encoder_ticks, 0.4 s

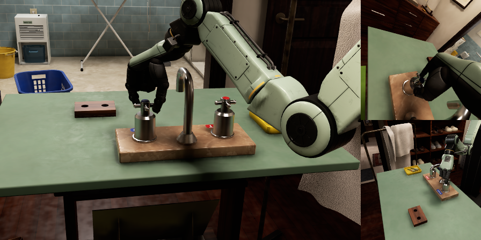R joints -7 24 97 8 -87 -15, 693 90 926, -1 0 -100, 92 39 -1, 21, tips 19 30 148, 19 88 150, 8 52 86, -13 48 77. Torso joints 645. Base. Camera -119 558 1278, 76 -53 -39, -56 -83 4
1971,2325,3155,2143,1062,1879,21,19,30,148,19,88,150,8,52,86,-13,48,77,645,0,0,2048

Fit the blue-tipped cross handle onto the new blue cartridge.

1949,2352,3243,2130,952,1911,32,19,21,148,19,92,150,8,53,89,-13,48,79,645,0,0,2048
